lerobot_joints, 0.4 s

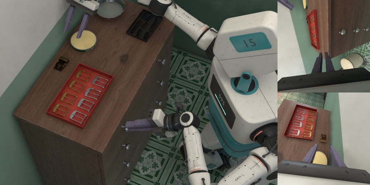R joints 114 57 -97 33 -67 88 -68, 593 -559 983, 47 28 -84, 68 -72 15, 54. L joints 88 23 -86 126 -147 76 -13, 487 -68 921, 74 -45 -50, -43 26 -87, 12. Torso joints 212. Camera 744 803 2495, -18 -53 -83, -95 31 1
{"right_j1.pos": 113.6, "right_j2.pos": 57.1, "right_j3.pos": -96.6, "right_j4.pos": 33.2, "right_j5.pos": -67.3, "right_j6.pos": 87.9, "right_j7.pos": -67.5, "right_grip.pos": 42, "left_j1.pos": 88.4, "left_j2.pos": 23.3, "left_j3.pos": -85.5, "left_j4.pos": 125.9, "left_j5.pos": -146.6, "left_j6.pos": 75.7, "left_j7.pos": -13.3, "left_grip.pos": 9, "t1.pos": 211.7}

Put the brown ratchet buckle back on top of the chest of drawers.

{"right_j1.pos": 114.5, "right_j2.pos": 56.8, "right_j3.pos": -96.5, "right_j4.pos": 32.5, "right_j5.pos": -67.8, "right_j6.pos": 88.9, "right_j7.pos": -67.6, "right_grip.pos": 42, "left_j1.pos": 88.4, "left_j2.pos": 23.3, "left_j3.pos": -85.5, "left_j4.pos": 125.9, "left_j5.pos": -146.6, "left_j6.pos": 75.7, "left_j7.pos": -13.3, "left_grip.pos": 10, "t1.pos": 211.7}
